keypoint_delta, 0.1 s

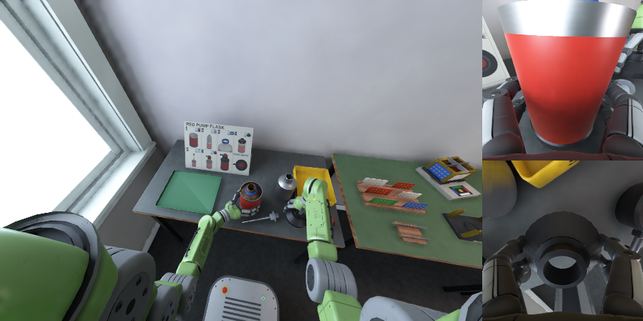R 290 802 332, -1 100 -1, 82 0 -58, 107, tips 19 -62 148, 18 61 148, -18 62 147, -18 -62 147. L 49 795 413, 80 13 59, 59 0 -80, 103, tips 18 61 147, 18 -59 147, -18 -58 147, -18 60 147. Base. Camera 852, 0 75 66, 100 0 0

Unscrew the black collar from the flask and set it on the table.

R502529499516499498485500506t498540499i504440492m504436490r504563491 L500500500491499512508500488t500461498i500562487m500561489r500439489 B500500500
